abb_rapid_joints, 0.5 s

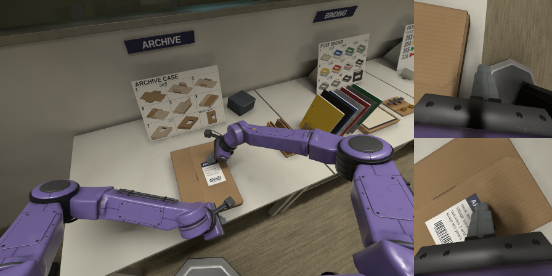R joints 82 29 71 81 97 50 -59, 547 -32 59, 4 50 -87, 100 -8 0, 0. L joints 60 28 79 126 16 75 9, 293 -61 55, 18 -43 -89, -96 -26 -7, 0. Torso joints 755. Base. Head -2 50. Camera 127 -3 716, 64 -3 -77, -4 -100 0
T_ROB_R: MoveAbsJ [82.3,29.4,70.8,80.9,96.9,49.7,-59.0], vmax, fine, tool0;
T_ROB_R: g_MoveTo 0.0;
T_ROB_L: MoveAbsJ [59.9,28.5,78.8,126.0,15.5,75.2,9.4], vmax, fine, tool0;
T_ROB_L: g_MoveTo 0.0;
Set_torso [754.7];
Set_base [0.0,0.0,0.0];
Set_head [-2.4,50.4];

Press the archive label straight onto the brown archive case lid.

T_ROB_R: MoveAbsJ [83.2,33.6,68.7,88.9,93.6,46.3,-53.2], vmax, fine, tool0;
T_ROB_R: g_MoveTo 0.1;
T_ROB_L: MoveAbsJ [60.2,30.7,80.3,120.9,23.3,68.8,4.8], vmax, fine, tool0;
